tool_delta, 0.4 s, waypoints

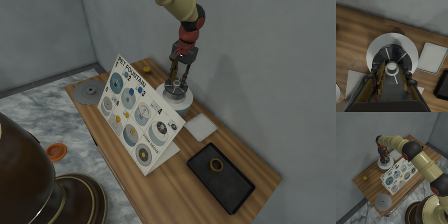R 108 508 574, -1 100 0, 84 1 -55, 35. Base. Camera 687, 10 79 61, 99 -12 0

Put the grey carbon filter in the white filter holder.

R499501512499500500465 B500500500
